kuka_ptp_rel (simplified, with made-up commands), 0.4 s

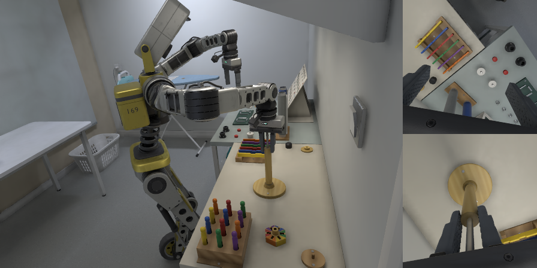R joints -36 102 29 115 -85 80 167, 358 -385 179, 0 0 -100, -70 72 0, 24. L joints 112 12 -88 88 111 -97 78, 403 -10 337, 0 0 -100, 0 100 0, 110. Torso joints 437. Base. Camera -61 -1116 628, 22 89 -40, 94 -30 -13

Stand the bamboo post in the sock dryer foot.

R: PTP_REL {A1 -0.18, A2 0.22, A3 0.03, A4 -0.15, A5 0.14, A6 -0.24, A7 -0.02}
R: GRIP(38.8)
